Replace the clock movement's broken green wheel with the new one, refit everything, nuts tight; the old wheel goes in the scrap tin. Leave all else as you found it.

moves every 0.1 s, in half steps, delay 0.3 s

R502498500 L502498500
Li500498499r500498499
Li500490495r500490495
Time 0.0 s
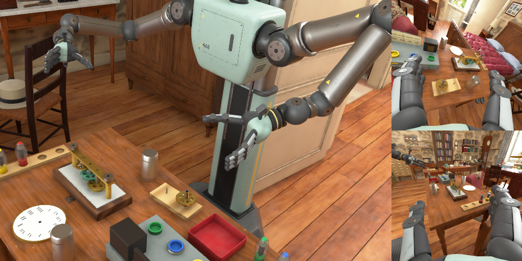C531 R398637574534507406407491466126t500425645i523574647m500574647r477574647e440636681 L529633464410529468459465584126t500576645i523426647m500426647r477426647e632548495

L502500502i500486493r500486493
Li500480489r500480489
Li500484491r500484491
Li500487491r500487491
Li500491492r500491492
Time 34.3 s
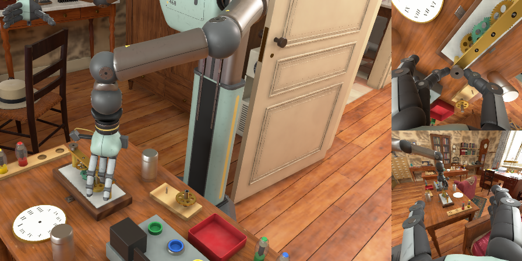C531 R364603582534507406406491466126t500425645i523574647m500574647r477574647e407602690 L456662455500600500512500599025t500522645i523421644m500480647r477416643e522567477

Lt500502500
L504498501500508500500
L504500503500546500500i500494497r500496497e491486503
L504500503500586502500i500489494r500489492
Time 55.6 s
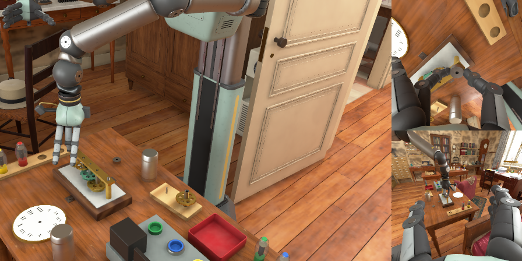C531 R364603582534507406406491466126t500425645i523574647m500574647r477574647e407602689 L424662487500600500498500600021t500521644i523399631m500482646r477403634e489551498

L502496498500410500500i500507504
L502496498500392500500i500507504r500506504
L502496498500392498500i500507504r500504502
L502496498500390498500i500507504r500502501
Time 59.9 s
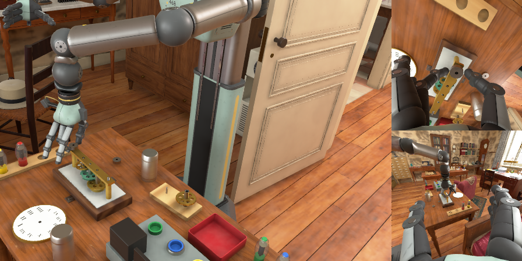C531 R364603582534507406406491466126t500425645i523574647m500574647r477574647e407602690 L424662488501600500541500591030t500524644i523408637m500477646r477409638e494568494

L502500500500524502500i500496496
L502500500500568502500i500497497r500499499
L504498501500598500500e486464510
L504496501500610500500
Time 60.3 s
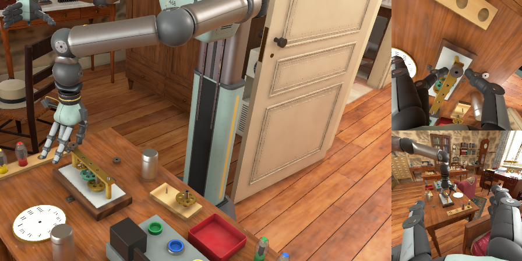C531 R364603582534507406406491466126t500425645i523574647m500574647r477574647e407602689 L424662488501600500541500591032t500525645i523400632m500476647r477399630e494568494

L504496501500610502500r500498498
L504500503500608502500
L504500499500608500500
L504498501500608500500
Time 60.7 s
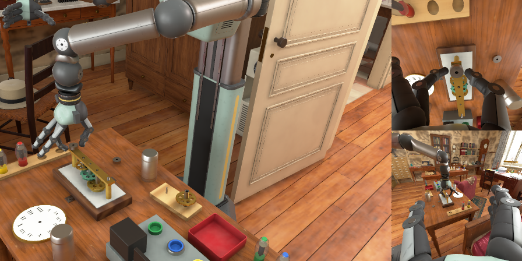C531 R364603582534507406406491466126t500425645i523574647m500574647r477574647e407601690 L424662488500600500587500549032t500525645i523398629m500476647r477399631e493563494

L504498501500608502500
L504498501500610502500
L504498501500612500500e488488510
L502498498500612500500e491502507
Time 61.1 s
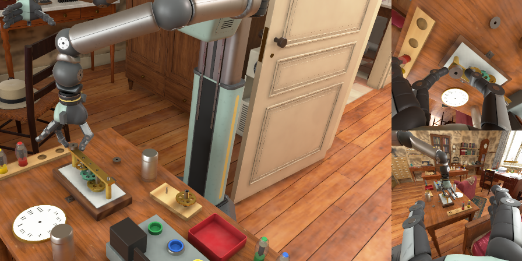C531 R364603582534507406406491466126t500425645i523574647m500574647r477574647e407602689 L424662488500600500592500461032t500525645i523398629m500476647r477399631e492557495

L504500499500608500500e493504505
L504500499500610502500e497504504
L502498500500608502500e495502503
L504498501500610500500e493504503
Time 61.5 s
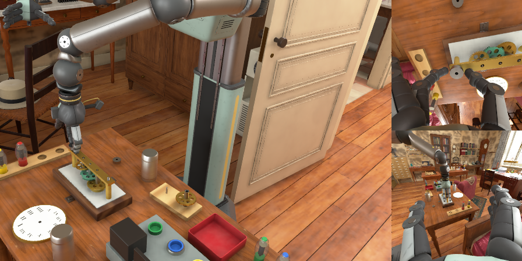C531 R364603582534507406406491466126t500425645i523574647m500574647r477574647e407602689 L424662488500600500533500405032t500525645i523398629m500476647r477399631e491555496

L502496500500610502500e495506507
L504500501500610502500e498506502
L502498498500608502500e495502505
L504498499500610500500e493504505
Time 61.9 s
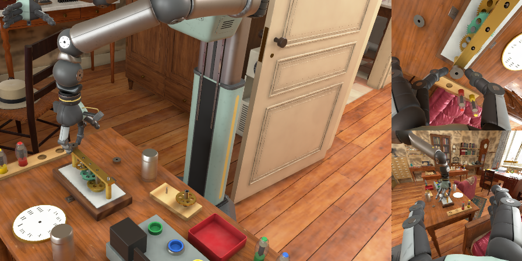C531 R364603582534507406406491466126t500425645i523574647m500574647r477574647e407602689 L424662487500600500463500407032t500525645i523398629m500476647r477399631e491555496

L502498500500612502500e495504503
L504498501500610502500e498504502
L504498501500612502500e495500505
L504498501500612500500e493508507
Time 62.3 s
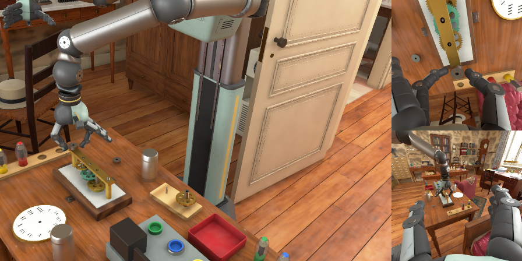C531 R364603582534507406406491466126t500425645i523574647m500574647r477574647e407602689 L424662487500600500407500464032t500525645i523398629m500476647r477399631e491555496

L502498500500608502500e495506505
L504500499500610502500e498504502
L504498499500610502500
L504498501500608500500
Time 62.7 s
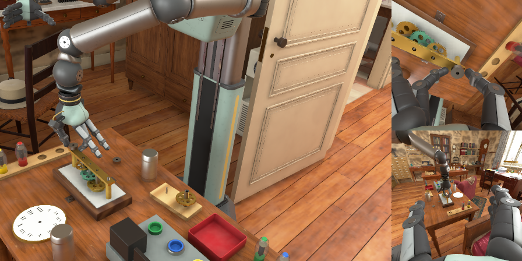C531 R364603582534507406406491466126t500425645i523574647m500574647r477574647e407602689 L424662487500600500410500544032t500525645i523398629m500476647r477399631e491555496

L502498500500586500500t500496500m500504500r500498498
L504500503500550500500t500499500m500505500
L504498501500520502500m500505500
L504498499500504502500t500496499m500504499r500498498
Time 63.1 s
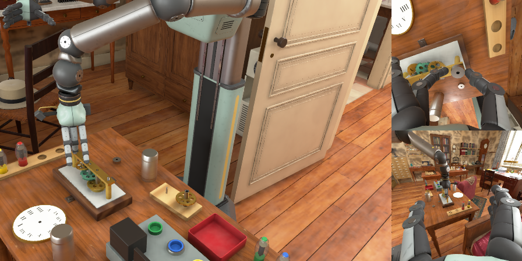C531 R364603582534507406406491466126t500425645i523574647m500574647r477574647e407602689 L424662487500600500471500596032t500525645i523398629m500476647r477399631e490553497

L504498499500494500500t500490497i500504503m500512496r500500499
L504498501500488500500t500483494i500506505m500521491r500503502
L504498501500464500500t500480492i500506505m500525488r500505504
L502498500500426500500t500481493i500506505r500505504
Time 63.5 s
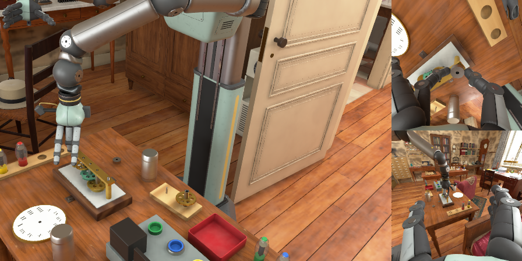C531 R364603582534507406406491466126t500425645i523574647m500574647r477574647e407602689 L424662487500600499494500600026t500524645i523398629m500480647r477400631e489551498

L502498498500400500500i500506505m500525489r500504503
L502496498500392500500i500507505r500503502
L502496498500388500500i500507504
L502498498500390500500i500507504
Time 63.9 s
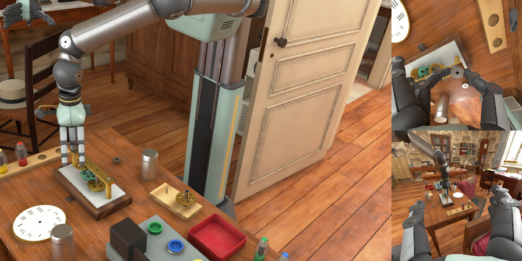C531 R364603582534507406406491466126t500425645i523574647m500574647r477574647e407602689 L424662487500600500465500594021t500521645i523404634m500482646r477407638e490553497

L503498496500392500500i500507504r500502501
L503496496500392500500i500507504r500503502
L503496496500390500500i500507504r500503502
L503498496500390500500i500507503r500503502e498522502
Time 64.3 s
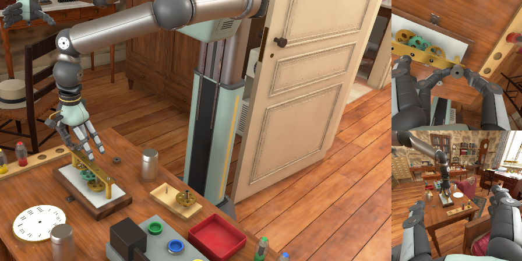C531 R364603582534507406406491466126t500425645i523574647m500574647r477574647e407602689 L424662488500600500404500529021t500521645i523413640m500482646r477411640e493561494

L503498496500390498500r500501501e495512507
Re496494497 L505498497500390498500e493500507
L505496497500390500500e495498503
L505498497498390500500m500526488r500498499e495500505
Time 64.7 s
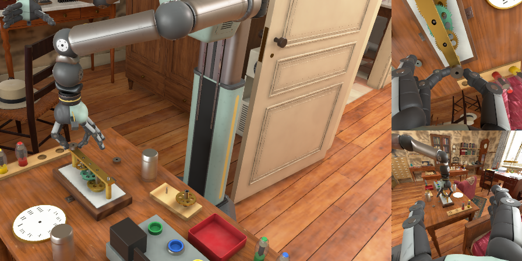C531 R364603582534507406406491466126t500425645i523574647m500574647r477574647e407602690 L424662488500600500409500459021t500520644i523419644m500482646r477413642e493565494

L507498497500390500500e493500503
Re496502497 L507498497500388498500
L506498499500392498500e495504505
L506498499500392498500e493496505
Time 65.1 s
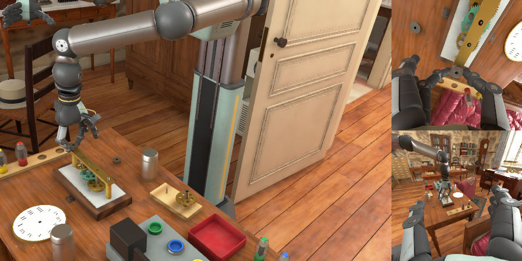C531 R364603582534507406406491466126t500425645i523574647m500574647r477574647e407601690 L424662488500600500478500402021t500520644i523423645m500481646r477413641e493564494

L506498499500390500500e495494503
L506498499500390500500e496504501
L506498499500390498500e493504507
L506498501500390498500e493500507
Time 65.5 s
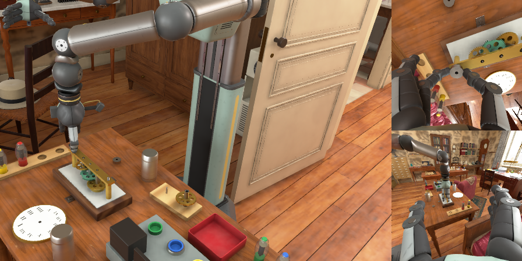C531 R364603582534507406406491466126t500425645i523574647m500574647r477574647e407602690 L424662488500600500547500412021t500520644i523423645m500481646r477413641e493565494

L506498501500390500500e493502503
Re497498495 L506498501500388500500e495502503
L506498501500392498500e493502507
L504498501500390498500e493506507
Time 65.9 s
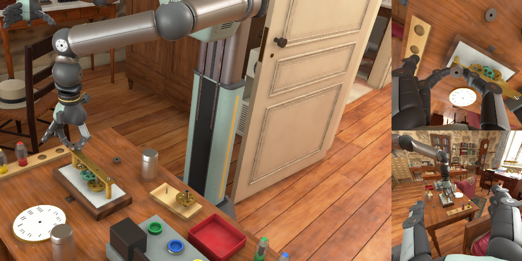C531 R364603582534507406406491466126t500425645i523574647m500574647r477574647e407602690 L424662487500600500596500474021t500520644i523423645m500481646r477413641e493565494

L504498501500390500500
L504498501500392500500
L504498501500414500500t500492497m500514495e495514505
L504498501500452500500t500499500m500500501r500499500
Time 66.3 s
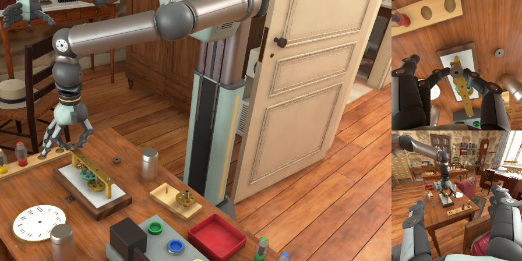C531 R364603582534507406406491466126t500425645i523574647m500574647r477574647e407602689 L424662488500600500584500554021t500520644i523423645m500481646r477413641e493565494

L502498500500482500500t500501500m500499500
L504498501500494500500
Lt500500499m500499499
Lt500501500i500498499
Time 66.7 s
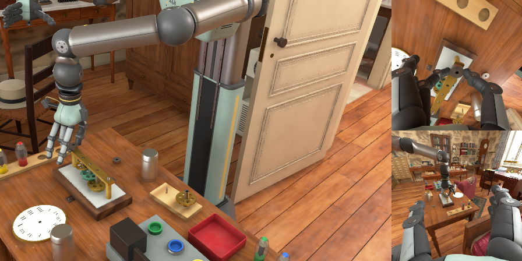C531 R364603582534507406406491466126t500425645i523574647m500574647r477574647e407602689 L424662488500600500539500592022t500521645i523423645m500481646r477412641e494568493

Lt500503500m500497500r500501501
Lt500503500
Lm500498500r500500501
Lt500501500i500490495r500494496
L502498500500506500500i500487493
